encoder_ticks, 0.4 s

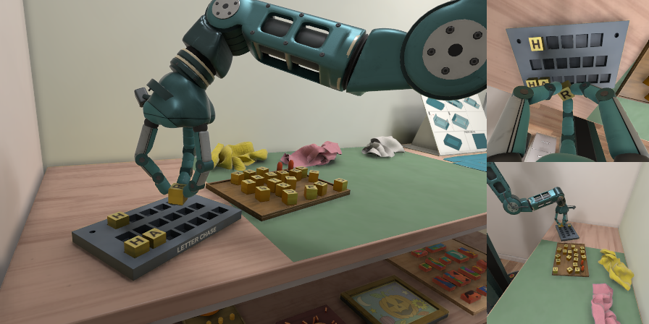R joints -15 12 94 30 -78 130, 469 158 90, 2 0 -100, -43 -90 -1, 19, tips 0 -20 152, 12 7 151, -17 10 152. Torso joints 777. Camera 109 419 248, 64 -72 -26, -73 -68 6
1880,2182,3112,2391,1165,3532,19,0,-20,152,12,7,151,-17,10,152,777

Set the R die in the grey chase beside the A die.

1820,2156,3131,2254,1267,3776,4,0,-10,147,6,4,148,-4,6,146,777
